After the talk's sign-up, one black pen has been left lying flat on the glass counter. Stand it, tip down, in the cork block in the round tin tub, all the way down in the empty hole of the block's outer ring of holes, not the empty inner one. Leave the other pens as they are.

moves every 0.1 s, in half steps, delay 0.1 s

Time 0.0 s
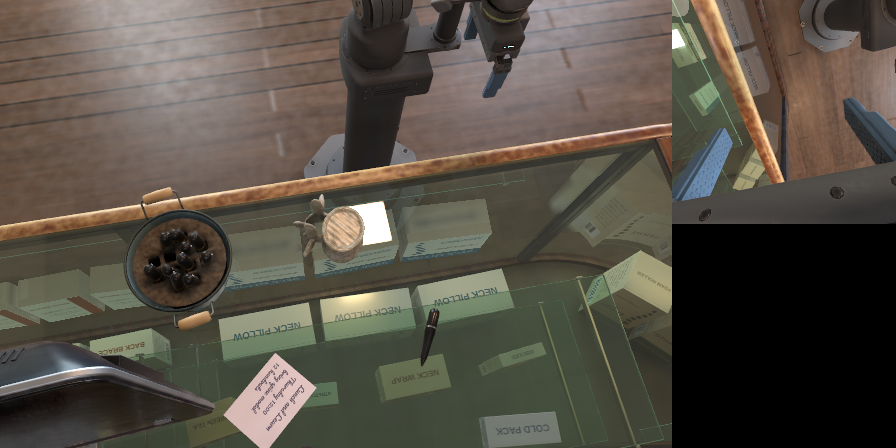C568 R564695398500600500483500599110

hold
R500502491498498501500
R498506479496494500500
R495514455492488502500
R492522429488480504500
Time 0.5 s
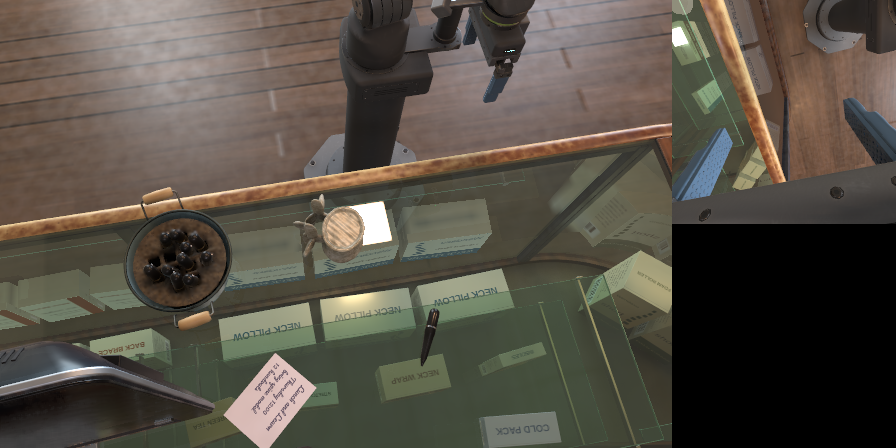C568 R563696395500600498480502598110

R489530406485472506500
R484534393481468508460
R482536385479466511460
R481534383480464513460
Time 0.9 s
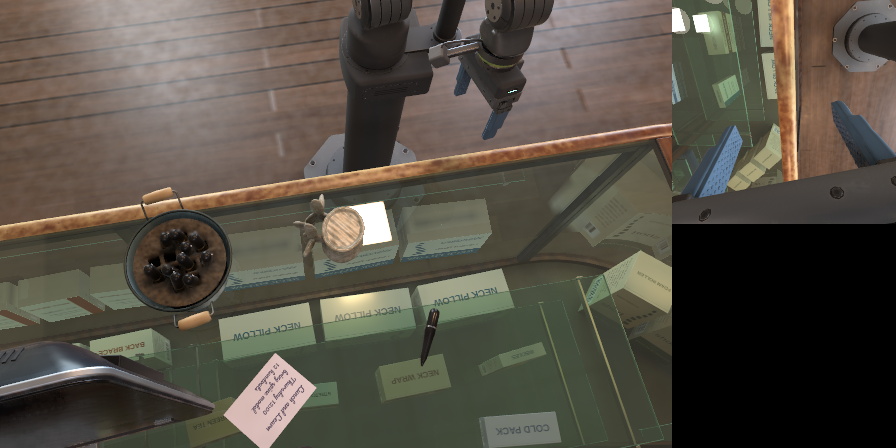C568 R561702375497599486460511591078

R479534382481462515466
R478534385482462516500
R478534385481462519500
R478536385482462521500
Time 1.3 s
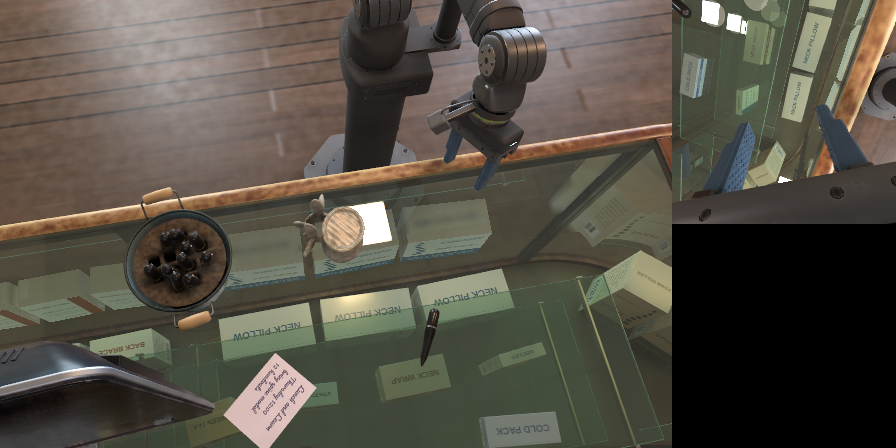C568 R556709351492596472436516575051

R478536385483462520500
R477538383484462522500
R478540385484464522500
R476542386485466524500
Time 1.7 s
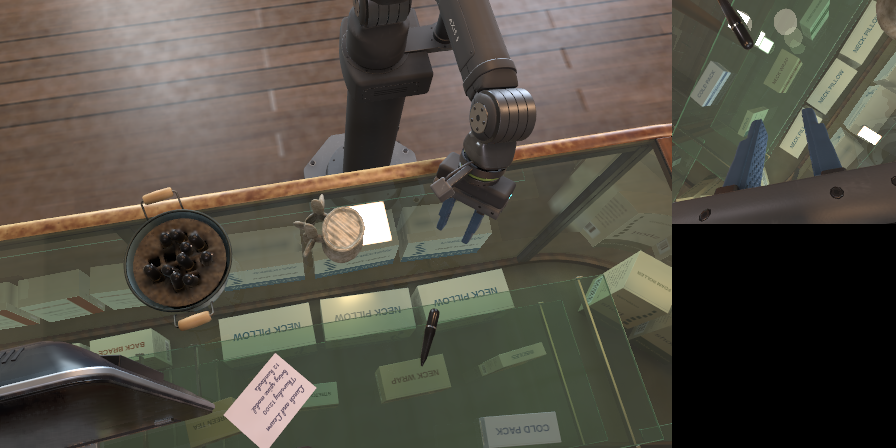C568 R552717327487590459416512553036

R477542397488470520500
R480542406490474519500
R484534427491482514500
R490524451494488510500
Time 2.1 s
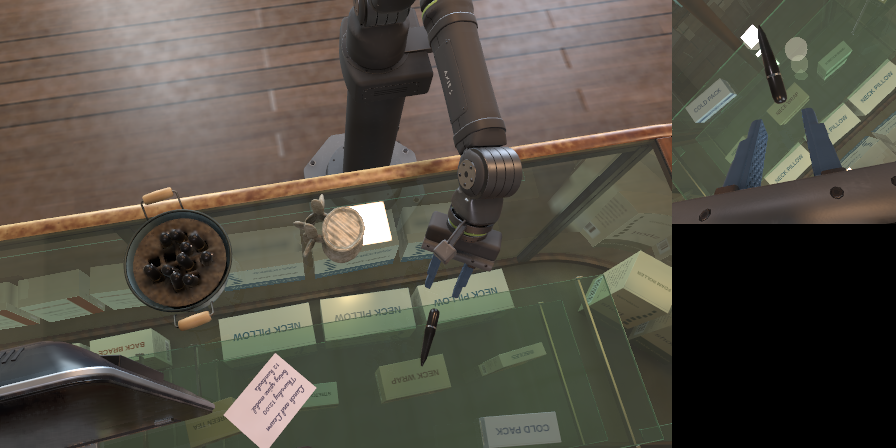C568 R547726306484585450406502534036

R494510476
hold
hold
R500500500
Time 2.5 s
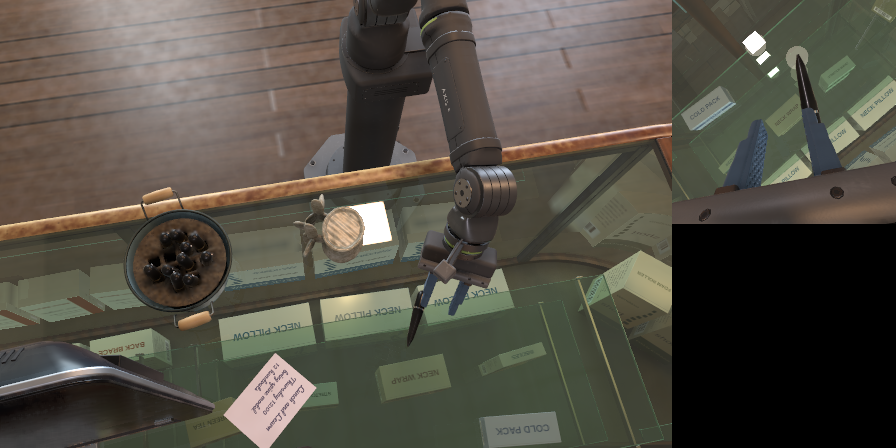C568 R546728301483584448405500531036

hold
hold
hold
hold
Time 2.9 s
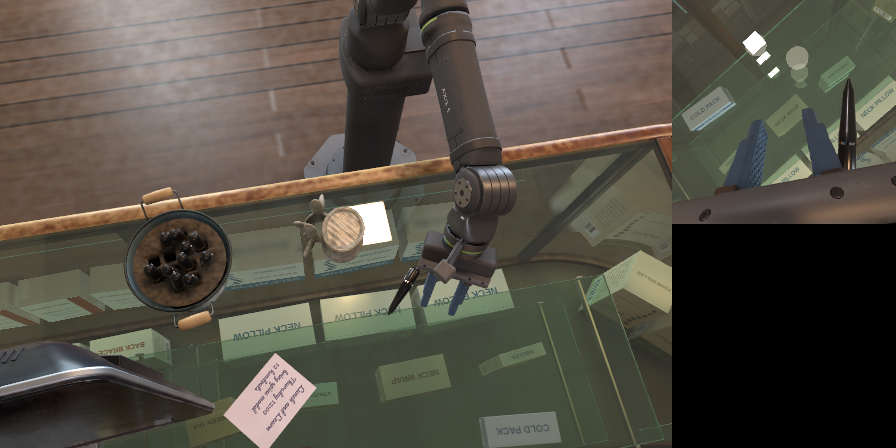C568 R546728301483584448405500531036

R497500511500504500500
R492500523500508500500
R485496544502518499500
R477494560503526501500
